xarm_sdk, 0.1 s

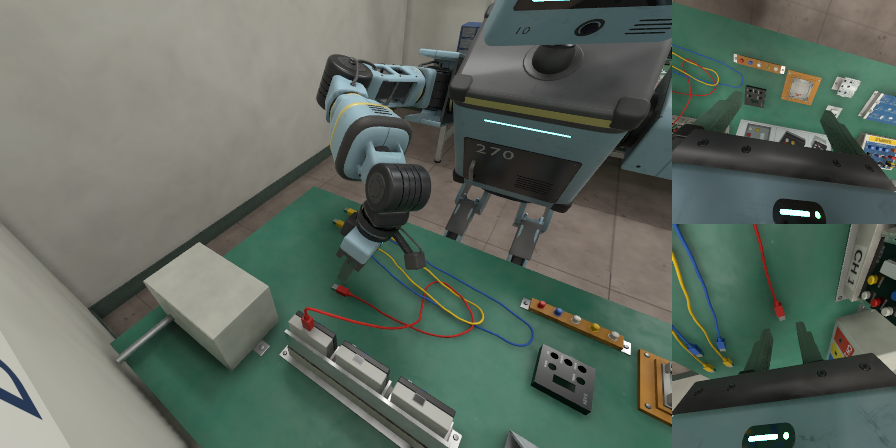R 620 -168 86, 12 -33 -94, 99 4 11, 34. L 443 289 286, 0 0 -100, 0 100 0, 110. Base. Camera 936 49 536, -60 -46 -66, -58 81 -4
right.set_servo_cartesian([620.0, -168.0, 85.6, 173.4, 19.1, 90.2])
right.set_gripper_position(260)
left.set_servo_cartesian([442.5, 289.3, 286.1, 180.0, 0.1, -180.0])
left.set_gripper_position(850)
base.move(0.0, 0.0, 0.0)

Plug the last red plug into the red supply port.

right.set_servo_cartesian([617.7, -173.0, 65.6, 179.3, 19.9, 97.2])
left.set_servo_cartesian([442.6, 289.2, 286.0, 180.0, 0.0, -180.0])
base.move(0.0, -0.1, 0.0)
